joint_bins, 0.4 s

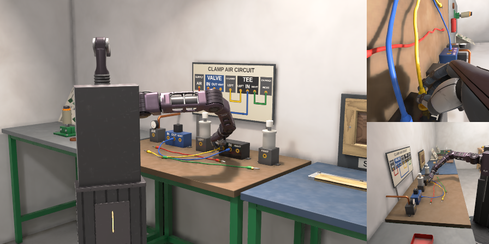R joints 68 107 -106 80 -4 28 34, 311 -616 51, 42 -47 -77, 75 67 0, 4, tips 17 33 103, 23 50 106, 5 49 106, -9 36 47, -19 35 43. Torso joints 688. Base. Camera -1761 172 549, 95 -27 -16, -27 -96 0

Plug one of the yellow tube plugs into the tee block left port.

126 139 130 147 127 119 126 68 120 81 161 134 158 141 130 158 143 128 126 133 128 126 132 128 128 128 128
